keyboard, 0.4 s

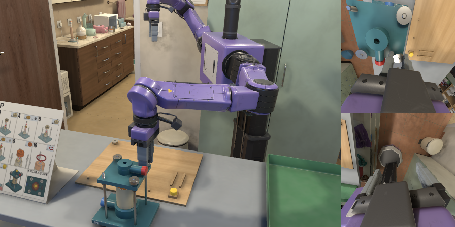R -79 277 1537, 0 100 0, -18 0 98, 94. L -60 497 763, 0 100 0, 34 0 94, 25. Base. Camera 676, 1 41 91, 100 -3 0

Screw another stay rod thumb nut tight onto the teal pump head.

L> e46 x25
